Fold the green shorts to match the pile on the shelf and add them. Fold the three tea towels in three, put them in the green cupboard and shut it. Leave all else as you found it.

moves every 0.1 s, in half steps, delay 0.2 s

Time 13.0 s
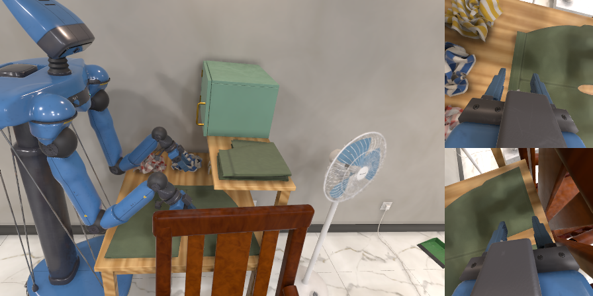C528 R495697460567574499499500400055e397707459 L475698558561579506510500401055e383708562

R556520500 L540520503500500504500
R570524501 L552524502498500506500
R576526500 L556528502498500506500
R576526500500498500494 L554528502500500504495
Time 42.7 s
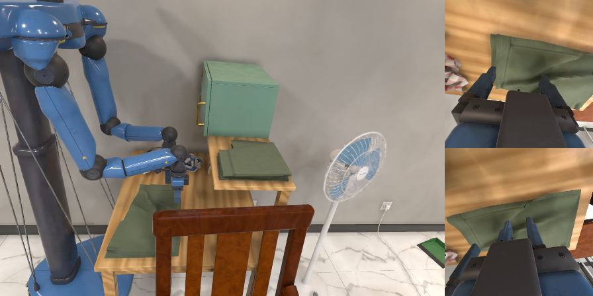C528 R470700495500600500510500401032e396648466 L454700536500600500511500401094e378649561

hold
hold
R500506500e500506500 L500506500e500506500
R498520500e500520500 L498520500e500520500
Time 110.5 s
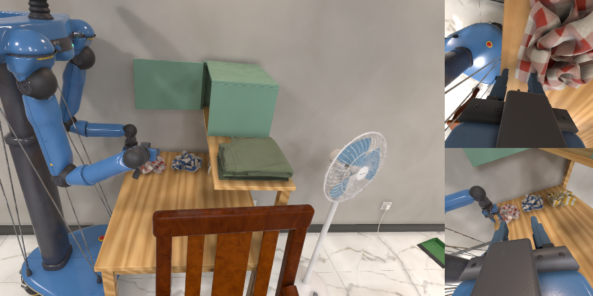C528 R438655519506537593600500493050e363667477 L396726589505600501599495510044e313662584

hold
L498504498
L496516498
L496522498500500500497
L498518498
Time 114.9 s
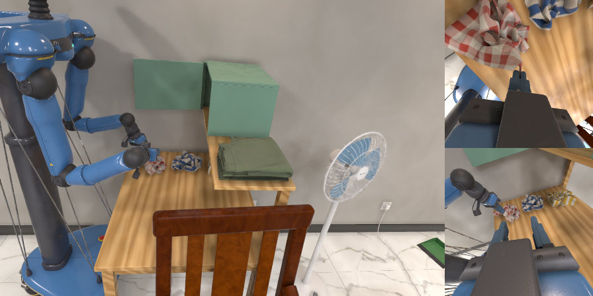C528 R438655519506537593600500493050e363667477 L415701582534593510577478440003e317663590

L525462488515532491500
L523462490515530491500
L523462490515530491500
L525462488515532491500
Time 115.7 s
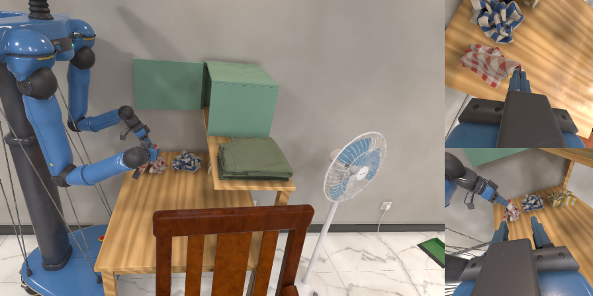C528 R438655519506537593600500493050e363667477 L427683577554584511532491406003e324665591

L521462490517530491500
L521462490519528493500
L521464492524526494500
L521464492528524496500
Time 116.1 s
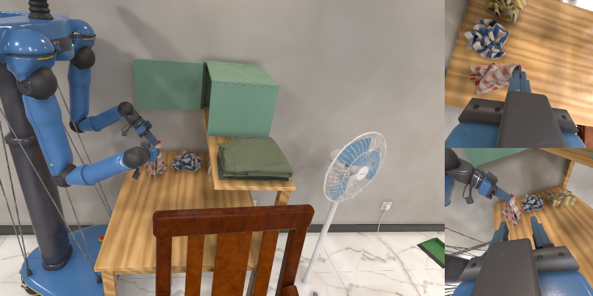C528 R438655519506537593600500493050e363667477 L431675575561579508512501401003e326665590

L521462492528522496500
L520462495528522496500
L520462495528522496500
L520462495528522494500
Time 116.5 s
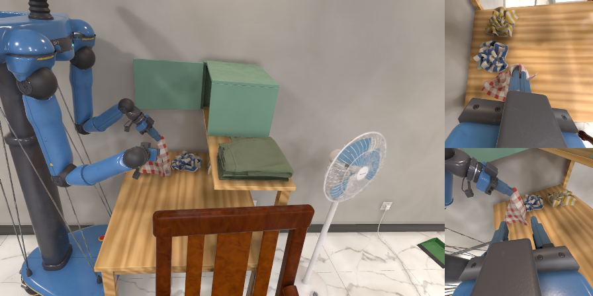C528 R438655519506537593600500493050e363667477 L436667573565575512494521402003e333666589

L520464495528522496500
L520464495528522496500
L522462494528524496500
L521462492528524494500
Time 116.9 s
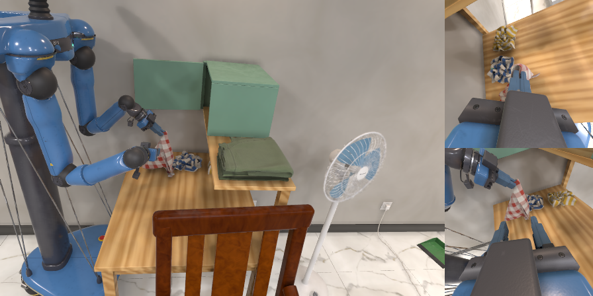C528 R438655519506537593600500493050e363667477 L440659572570570516478542412003e340667587

L519462493528522494500
L520462495528522496500
L520462495528524496500
L519462493528524494500
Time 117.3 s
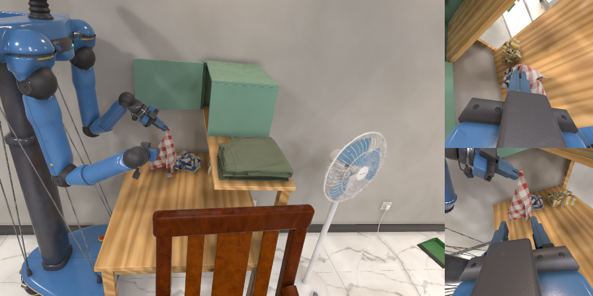C528 R438655519506537593600500493050e363667477 L445651570576563517466560428003e345667584

L519462493528522494500
L519462493528522496500
L519462493528522496500
L519462493528522496500
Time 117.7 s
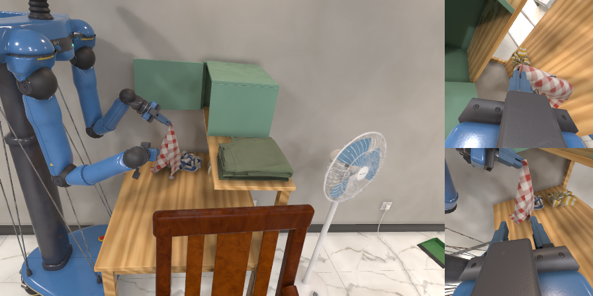C528 R438655519506537593600500493050e363667477 L449642569581557516457575450003e351667582

L519462493528524494500
L519462493528524494500
L519464493528522496500
L516472493522518496500
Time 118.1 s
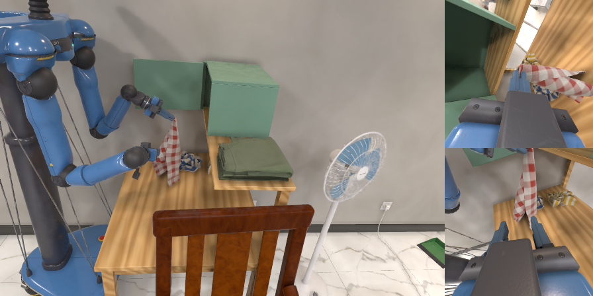C528 R438655519506537593600500493050e363667477 L454634567585551513453585476003e356666580

L512480493516512497500
L506488498508506497500
L500496500502502500500
hold
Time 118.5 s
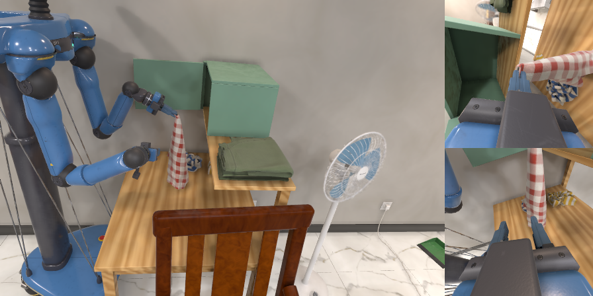C528 R438655519506537593600500493050e363667477 L457628565588547510453588495003e361665578

hold
hold
hold
hold
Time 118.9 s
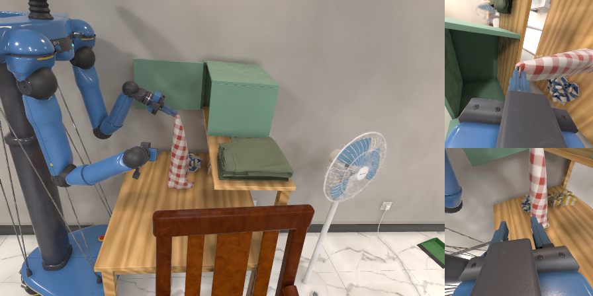C528 R438655519506537593600500493050e363667477 L457628566588547509453588495003e362665578

hold
hold
hold
hold
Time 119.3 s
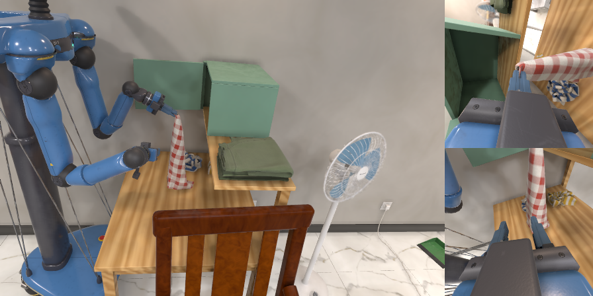C528 R438655519506537593600500493050e363667477 L457628566588547509453588495003e362665578

hold
hold
hold
L500498500
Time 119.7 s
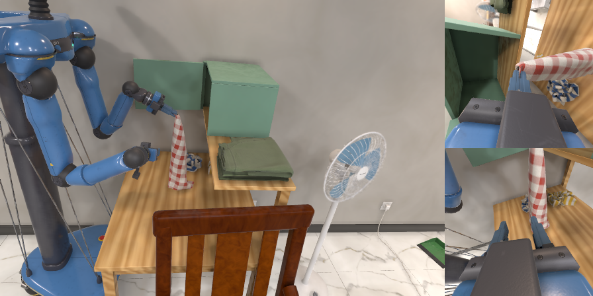C528 R438655519506537593600500493050e363667477 L457628566588547509453588495003e362665578

hold
hold
hold
hold
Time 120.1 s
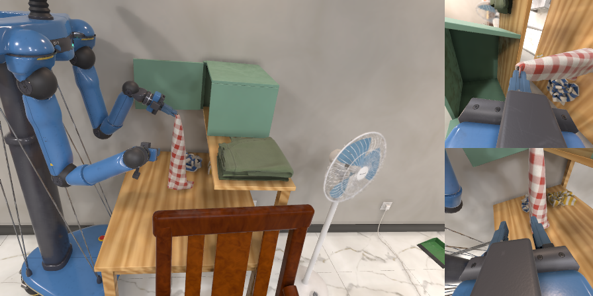C528 R438655519506537593600500493050e363667477 L457628566588547509453588495003e362665578

hold
R508512501500498500500
R518528503500496500503
R528542504500494500500
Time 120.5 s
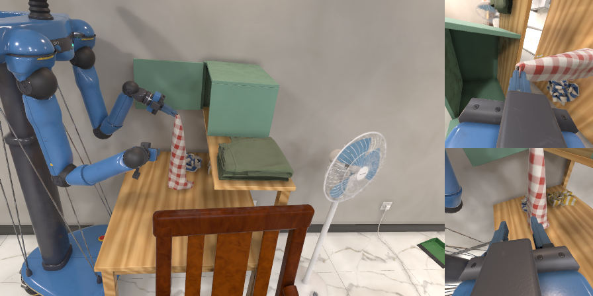C528 R439656519506537593600500494050e363666477 L457628566588547509453588495003e362665578

R536552503500492500504
R540558503500492500500
R540558503498492498500
R538558505498492498500
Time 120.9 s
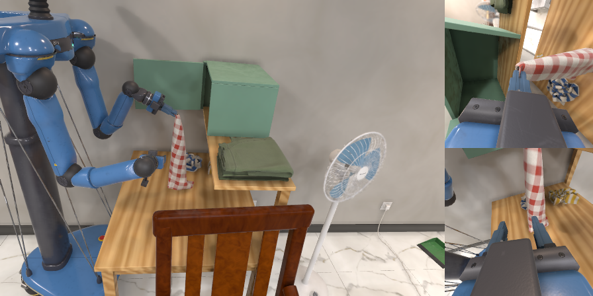C528 R446667520500537593600501500054e369666476 L457628566588547509453588495003e362665578

R536554505500492500500
R530544504500494500500
R522532500498496500503
R510516499498498500500
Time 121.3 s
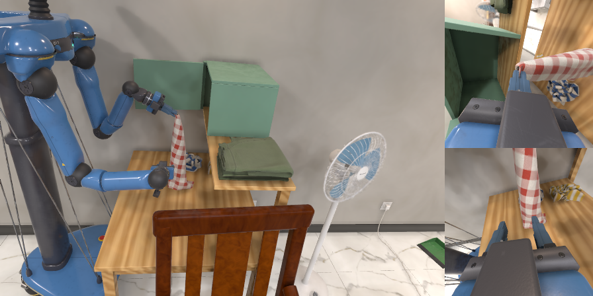C528 R453678521495537593600500506054e376664475 L457628566588547509453588495003e362665578

R502504500
hold
hold
hold
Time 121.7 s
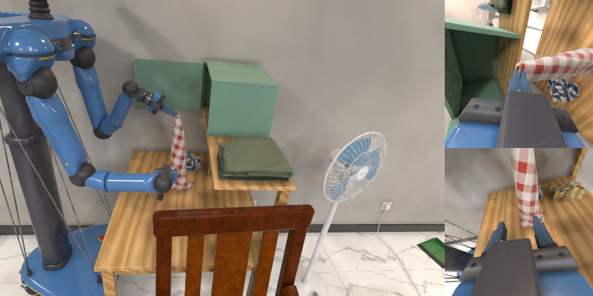C528 R456681521493537592600500507057e380663475 L457628566588547509453588495003e362665578

hold
hold
hold
hold
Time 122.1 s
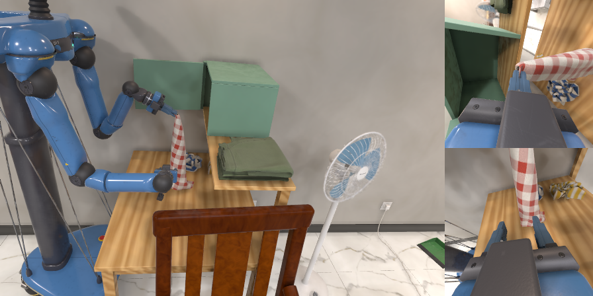C528 R456681521493538592600500507057e380663475 L457628566588547509453588495003e362665578

hold
hold
hold
L500498498500508500500
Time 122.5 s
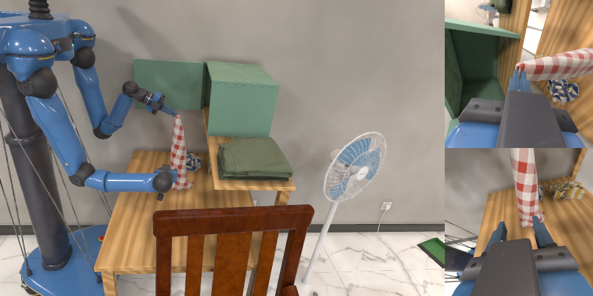C528 R456681521493538592600500507057e380663475 L457628566588547509453588495003e362665578

L500494494500516500500
L499492492500522498500
L499490490498528498500
L499488490498532498500
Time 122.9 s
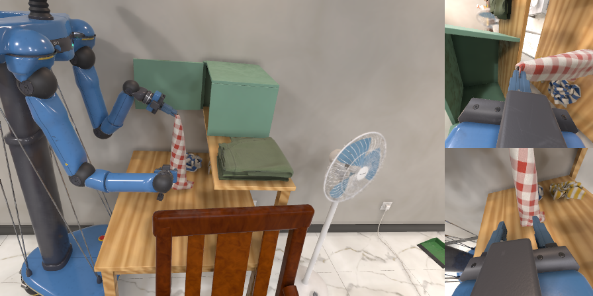C528 R456681521493538592600500507057e380663475 L457627565588547502453588499003e362665579

L499488490500534498500
L499488488500534498500
L499488488498532498500
L497490490498532498500
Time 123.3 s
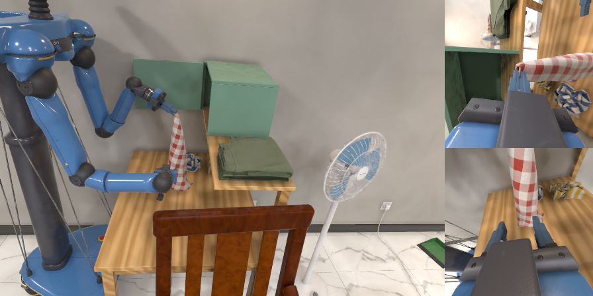C528 R456681521493538592600500507057e380663475 L457625562587546480455589510003e362665581

L497490490500532498500
L497488490500532498500
L497488488498532498500
L495490490498532498500
